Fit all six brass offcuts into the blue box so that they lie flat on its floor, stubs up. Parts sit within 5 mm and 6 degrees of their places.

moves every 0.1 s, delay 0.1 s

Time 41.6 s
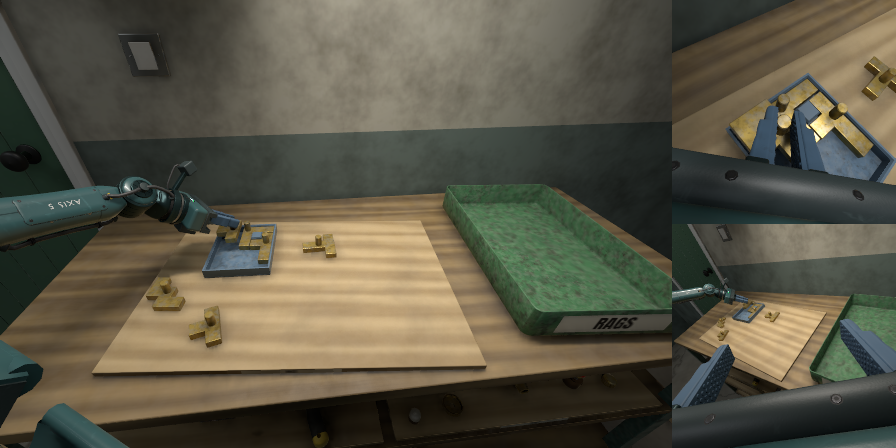C535 R610516296438530573577505563110e631542196 L440599397557562555570500428015e385544299 E523535

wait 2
L500500499500501500500
L501502499
L501504500501501500500
L501505500
L500506499
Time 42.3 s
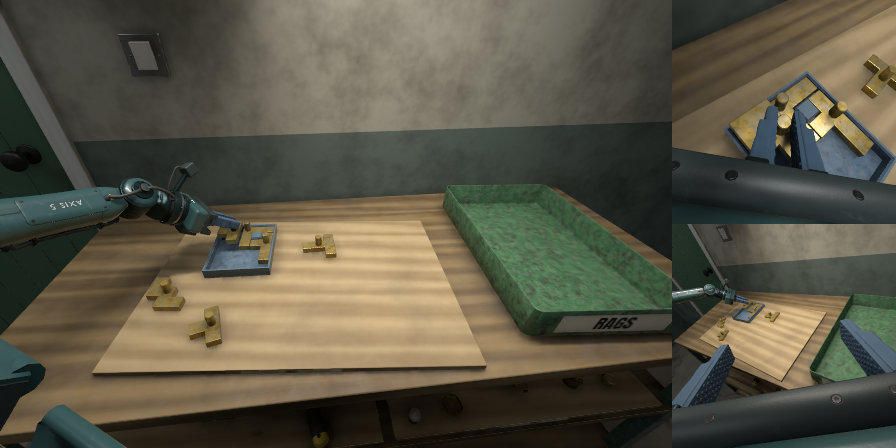C535 R610516296438530573577505563110e631542196 L440601397557561554569500427015e385544299 E523535

L500507499500500500500
L499509500
L500508500
L500504500
hold
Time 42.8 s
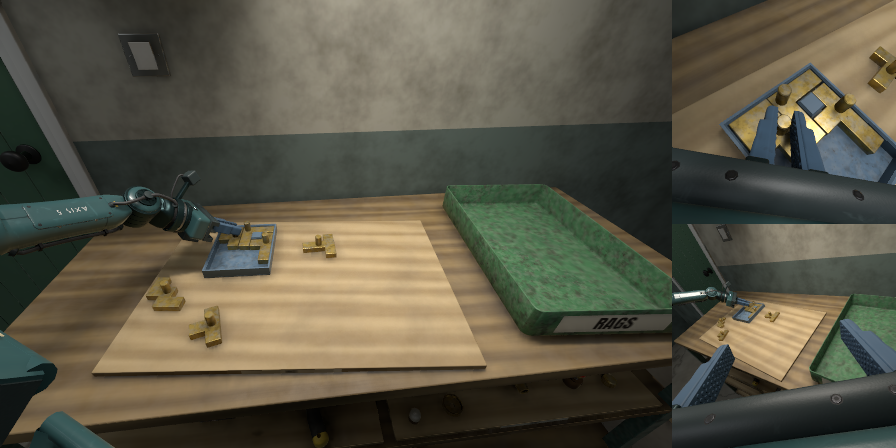C535 R610516296438530573577505563110e631542196 L440605397558561554569500427015e386545300 E523535

hold
hold
L500501500500500500510
L500501500500500500507
hold
hold
